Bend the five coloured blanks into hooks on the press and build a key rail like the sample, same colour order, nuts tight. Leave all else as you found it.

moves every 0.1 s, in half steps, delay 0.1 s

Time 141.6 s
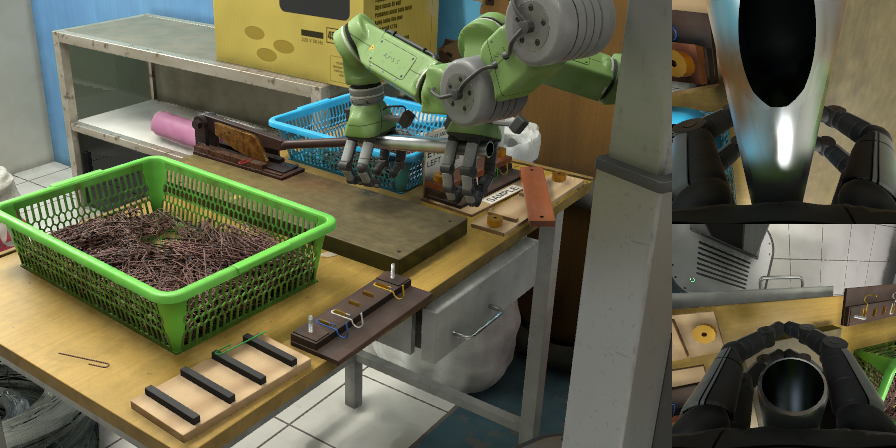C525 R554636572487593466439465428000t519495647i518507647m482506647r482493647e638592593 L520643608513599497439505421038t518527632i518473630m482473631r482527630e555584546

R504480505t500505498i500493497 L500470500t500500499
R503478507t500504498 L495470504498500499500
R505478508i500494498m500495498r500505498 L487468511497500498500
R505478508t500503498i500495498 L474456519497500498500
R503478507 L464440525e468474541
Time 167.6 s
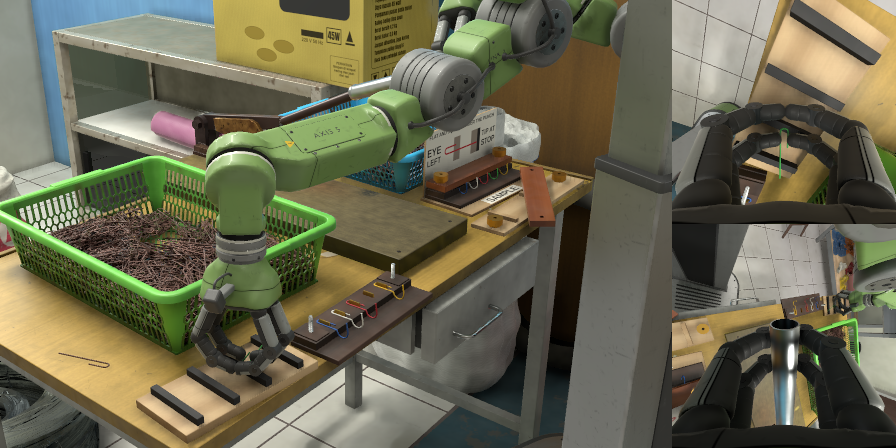C525 R550589580485577438435445447000t518494646i518503644m482504645r482496645e626575598 L474653473497599489405500530000t518507630i518494630m482490631r482512631e536579526

L500418512500518500500m500503499
L501418529500548500500t500499500i500502499
L501430548501578498500
L502444558501596498500
L500452561503600499500t500498499
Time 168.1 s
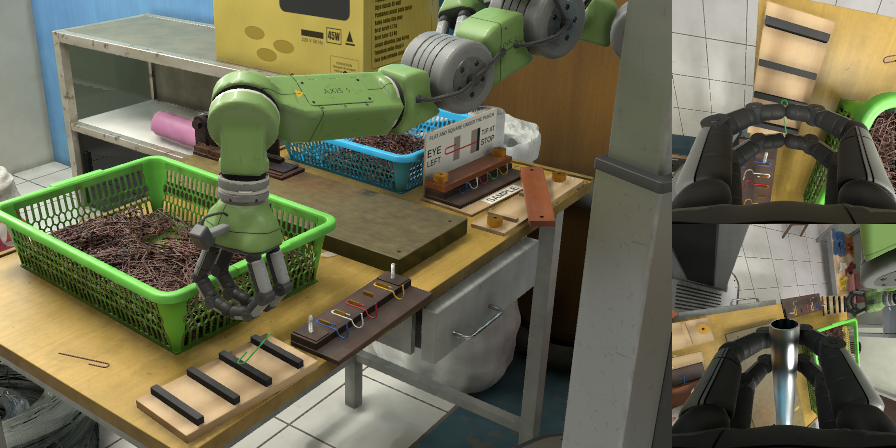C525 R550589580485577438435445447000t518494646i518503644m482504645r482496645e626575599 L474635479494599490419501558000t518507630i518494630m482494630r482508629e540574530

L498462562503602499500
L492470563501602498500m500502499
L487482567501600498500
L485490571501600498500
L483496571503600499500
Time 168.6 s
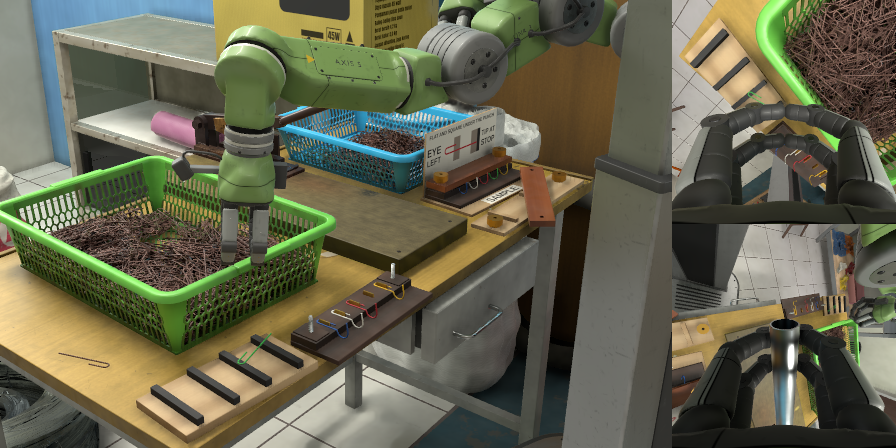C525 R550589580485577438435445447000t518494646i518503644m482504645r482496645e626575599 L472626496489599498494501600000t518507630i518494630m482494630r482508629e545573535

L483500571503600499500
L480500572501600498500
L480500572500598500500
L480500572502598501500
L483500571503598499500
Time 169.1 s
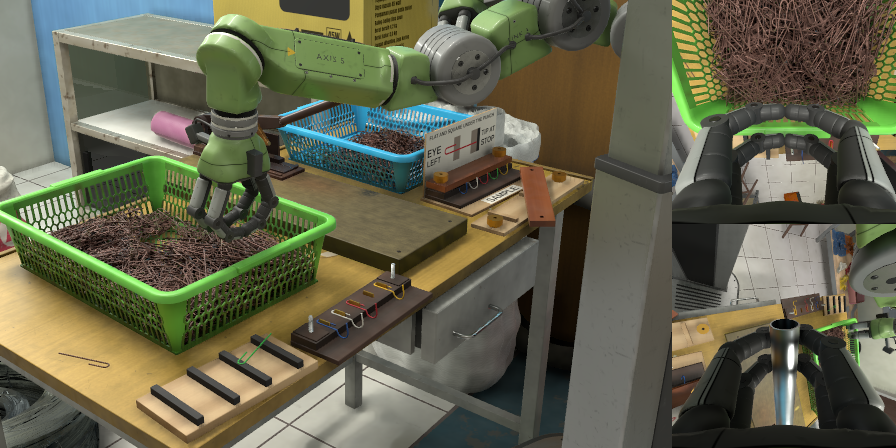C525 R550589580485577438435445447000t518494646i518503644m482504645r482496645e626575598 L467626515493600506574501567000t518507630i518494630m482494630r482508629e543574537

L481500570501600498500
L480500572500600500500
L479498574502598501500
L481500573502598501500
L481500573500598500500
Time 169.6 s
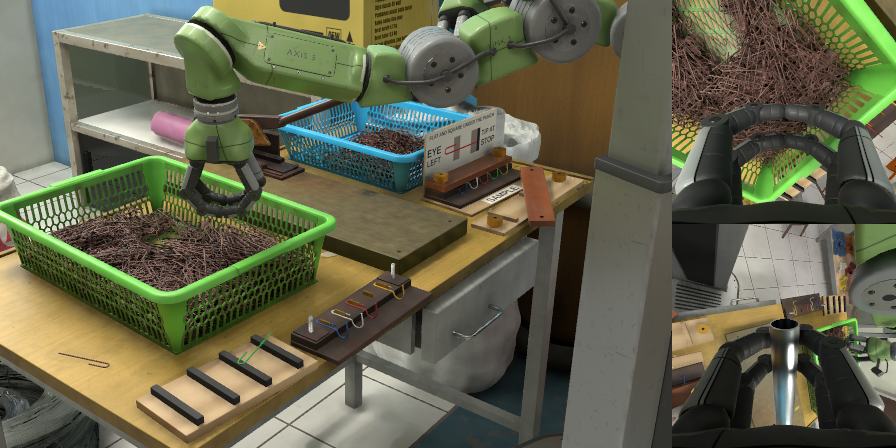C525 R550589580485577438435445447000t518494646i518503644m482504645r482496645e626575598 L462626534501600509599500484000t518507630i518494630m482494630r482508629e536575539

L481498573500598500500
L481498573502598501500
L481500573502600501500
L481500573502600501500
L481498573500598500500
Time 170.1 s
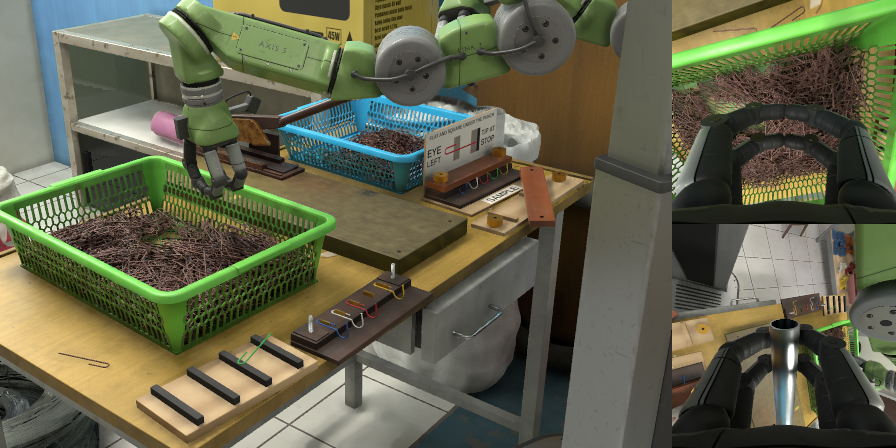C525 R550589580485577438435445447000t518494646i518503644m482504645r482496645e626575598 L457627553508600505550500413000t518507630i518494630m482494630r482508629e528576544

L481498573502598501500
L481498573502598501500
L481498573502600501500
L483498574502600501500
L483500574502598501500
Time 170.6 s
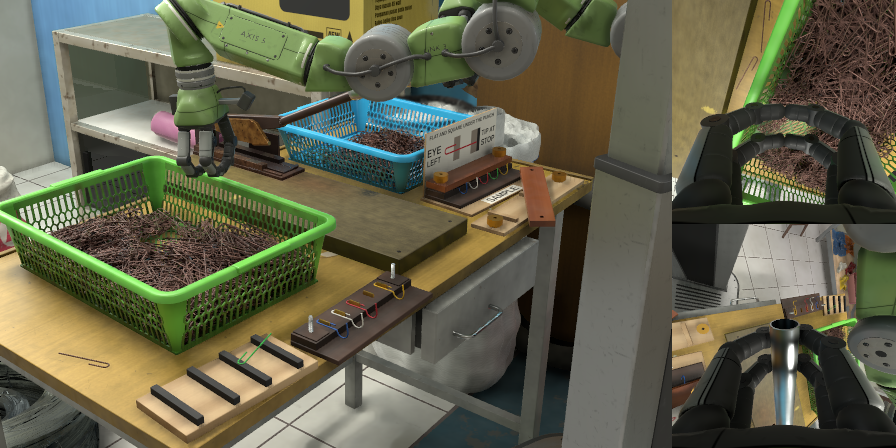C525 R550589580485577438435445447000t518494646i518503644m482504645r482496645e626575598 L451627573509600497464500407000t518507630i518494630m482494630r482508629e519576553

L481500573502598501500
L483498571502598501500
L484498572502600501500
L483498574503600502500
L483498574503600502500
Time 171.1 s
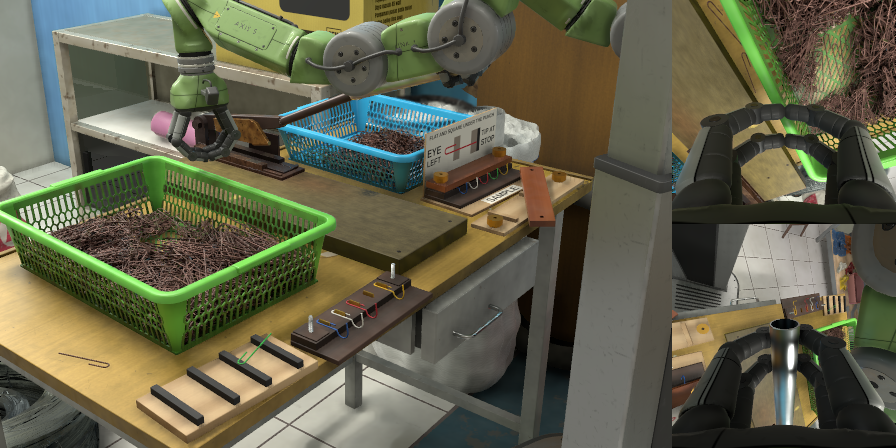C525 R550589580485577438435445447000t518494646i518503644m482504645r482496645e626575598 L446627592504600491405501469000t518507630i518494630m482494630r482508629e512577564

L483500574502600501500
L487506576502596501500
L497530587502580501500
L507554596502560501500
L519566589502534501500
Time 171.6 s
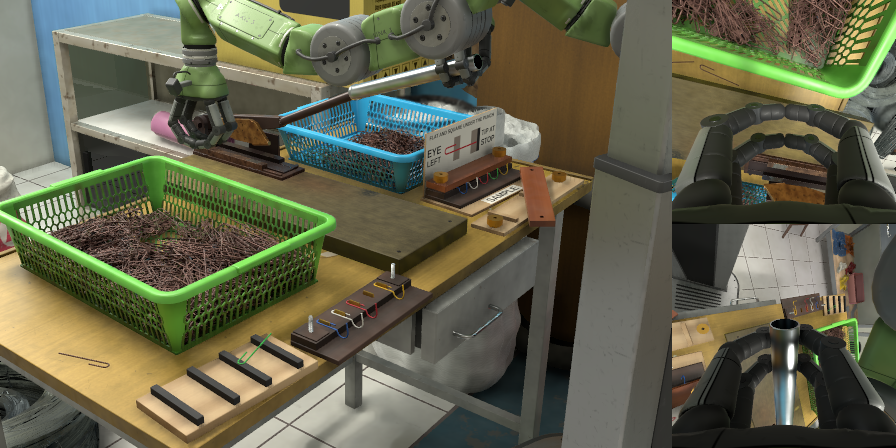C525 R550589580485577438435445447000t518494646i518503644m482504645r482496645e626575598 L442630612497600492413501550000t518507630i518494630m482494630r482508629e508577575

L522564572
L519552549
L514534532
L508516514
hold
